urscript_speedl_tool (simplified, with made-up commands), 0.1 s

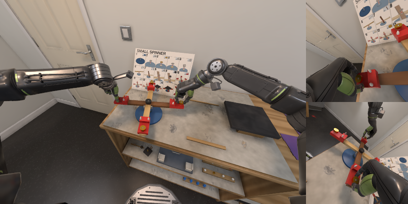R 153 376 395, 1 100 0, -98 1 20, 7, tips 14 32 124, 15 64 125, 6 44 71, -10 40 64, -21 40 58. L -202 377 433, 1 100 0, 33 0 -94, 19, tips 15 -23 125, 15 -71 125, 7 -43 73, -10 -40 65, -21 -38 58. Base. Head 3 44. Camera 509, 0 69 72, 100 0 0

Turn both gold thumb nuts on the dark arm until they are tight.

right: speedl(in_tool([0.000, 0.000, 0.000, 0.01, 0.02, 1.61]), a=5)
right: rq_move(255)
right: set_thumb([0.000, 0.000, 0.000])
right: set_index([-0.001, -0.010, -0.004])
right: set_middle([0.000, 0.000, -0.011])
right: set_ring([0.000, 0.000, -0.011])
right: set_little([0.000, 0.000, 0.000])
left: speedl(in_tool([0.000, 0.000, 0.000, 0.00, 0.00, -0.11]), a=5)
left: rq_move(204)
left: set_thumb([0.000, 0.000, 0.000])
left: set_index([0.000, 0.000, 0.000])
left: set_middle([0.000, 0.000, 0.000])
left: set_ring([0.000, 0.000, 0.000])
left: set_little([0.000, 0.000, 0.000])
set_base([0.000, 0.000, 0.00])
set_head([0.00, 0.00])
